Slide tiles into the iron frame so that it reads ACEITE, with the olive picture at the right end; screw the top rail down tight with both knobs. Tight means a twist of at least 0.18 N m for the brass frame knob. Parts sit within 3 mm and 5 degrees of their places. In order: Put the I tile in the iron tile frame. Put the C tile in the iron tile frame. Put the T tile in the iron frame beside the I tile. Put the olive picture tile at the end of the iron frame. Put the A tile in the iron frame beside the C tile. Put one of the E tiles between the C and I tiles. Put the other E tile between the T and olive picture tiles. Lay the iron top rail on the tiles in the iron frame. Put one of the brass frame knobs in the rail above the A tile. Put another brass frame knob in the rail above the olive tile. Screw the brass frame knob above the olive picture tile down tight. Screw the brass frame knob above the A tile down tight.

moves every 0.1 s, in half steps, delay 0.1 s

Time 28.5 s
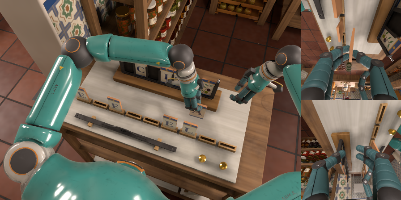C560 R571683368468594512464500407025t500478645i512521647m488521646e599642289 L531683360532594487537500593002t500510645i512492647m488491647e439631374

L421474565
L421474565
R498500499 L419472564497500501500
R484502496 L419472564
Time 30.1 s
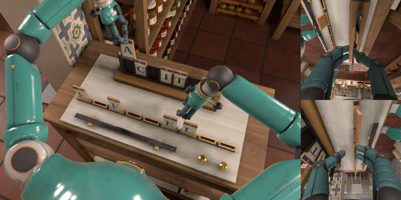C560 R519691356469594512464500407025t500478645i512521647m488521646e592643301 L467660419531593482537506593002t500510645i512492647m488491647e404629376

R469534491 L499522515
R488524496 L500518504
R496512498 L500508500
hold
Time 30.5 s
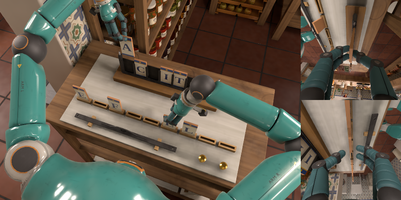C560 R513697355468594512464500407025t500478645i512521647m488521646e591646304 L467663422530593481537506593002t500510645i512492647m488491647e405630377

R500500500
hold
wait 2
L496502503497500501500
L491506504495500502500
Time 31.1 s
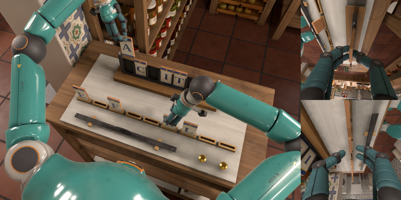C560 R513697355468594512464500407025t500478645i512521647m488521646e591646304 L467664422530593481537506593002t500510645i512492647m488491647e405630377

L493516505
L497522501
L500528500
L499532502
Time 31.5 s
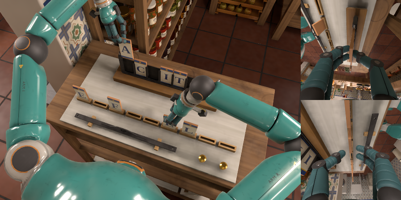C560 R513697355468594512464500407025t500478645i512521647m488521646e591646304 L465668423530593479537509592002t500510645i512492647m488491647e405633378

L497532501
L497526501
L500516500
hold
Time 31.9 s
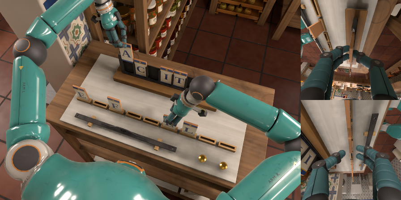C560 R513697355468594512464500407025t500478645i512521647m488521646e591646304 L465674423530593479537509592002t500510645i512492647m488491647e403635378

hold
hold
L500514500
L500530500
L498552499
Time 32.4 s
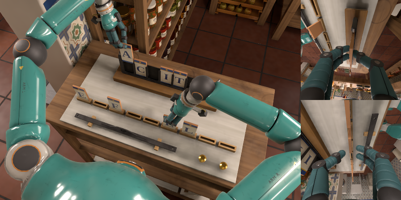C560 R513697355468594512464500407025t500478645i512521647m488521646e591646304 L465675423530593479537509592002t500510645i512492647m488491647e403636378

L498566499
L500568500
L500558500
L497540501
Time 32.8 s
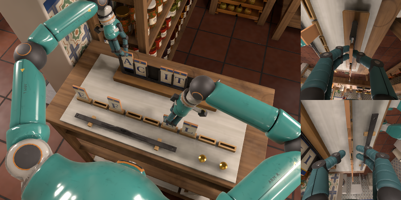C560 R513697355468594512464500407025t500478645i512521647m488521646e591646304 L465688423530593479537509592002t500510645i512492647m488491647e400642379

L497522501
L497510501
hold
L497502501
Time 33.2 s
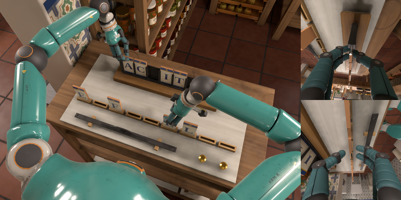C560 R513697354468594512464500407025t500478645i512521647m488521646e591646304 L465694423530593479537508592002t500510645i512492647m488491647e400644379

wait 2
L497500501t500489495i500509496m500508496
Lt500499500i500501500m500501500
L497498501t500502500i500499500m500499500
Lt500503500i500497500m500497500
L499496502t500503499i500496499m500496499
L500492500t500507499i500490499m500492499
L501478498t500509500i500489500m500491500
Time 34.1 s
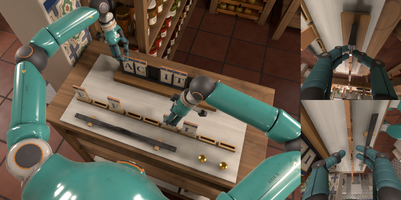C560 R513697355468594512464500407025t500478645i512521647m488521646e591646304 L465693423530593479537509593008t500514645i512489647m488488647e400644379

L498462499t500507500i500492500
L491448495
L480446487t500501500
L457466471503500499500
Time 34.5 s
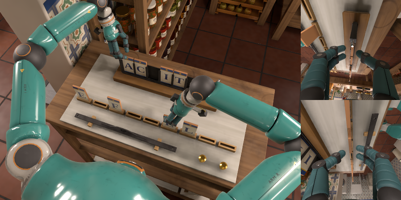C560 R513697355468594512464500407025t500478645i512521647m488521646e591646304 L464685422530593480537509593026t500522645i512479647m488480647e398640378

L435490455e412486470
L418508446503500499500e394490456
L412512443504500497500e393490446
L411512442504500497500
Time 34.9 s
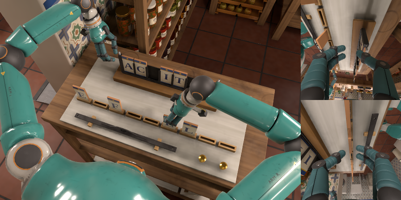C560 R513697355468594512464500407025t500478645i512521647m488521646e591646304 L452683414530594482537506593026t500522645i512479647m488479647e382638372

L411514442503500499500
L411514442504500500500
L411514442
L414520444503502499500
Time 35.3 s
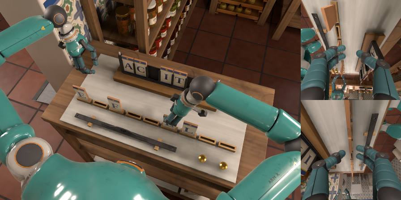C560 R513697355468594512464500407025t500478645i512521647m488521646e591646304 L432686402531594485536502593026t500522645i512479647m488479647e362635358

L423528449503502499500
L445534462503500499500
L470534480
L488524494
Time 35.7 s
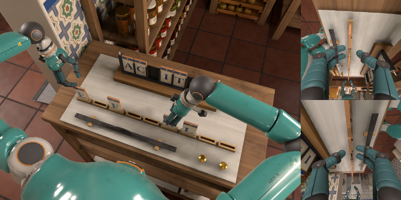C560 R512697354468594512464500407025t500478645i512521647m488521646e591646304 L416692390532594488537499593026t500522645i512479647m488479647e349632341

L496512500
hold
hold
hold
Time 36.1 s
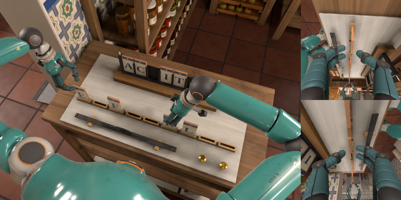C560 R513697355468594512464500407025t500478645i512521647m488521646e591646304 L415695390532594488537500593026t500522645i512479647m488479647e349632341

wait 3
R502512501500502500500t500504500i500495500m500496500 L504514497t500496500i500505500m500505500
R503526499 L505526496
R503534499i500495500m500496500 L502534496t500496500i500505500m500505500
R500534500t500504500i500495500m500496500 L500534500t500496501i500506500m500505500
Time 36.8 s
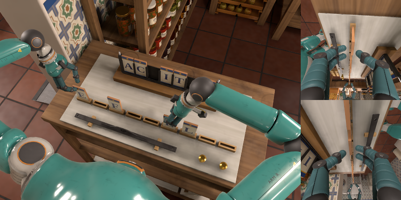C560 R513701354468594512464500407019t500481645i512517647m488518646e591648303 L415698390532594488537500593019t500519645i512483647m488483647e349633342

R500526500t500504500i500495500m500496500 L500526500t500496501i500506500m500505500
R500514500i500495500m500496500 L500516500t500496500i500506500m500505500
R500506500t500504500i500495500m500496500 Lt500494500i500506500m500505500
Rt500504500i500495500m500496500 Lt500494500i500506500m500505500
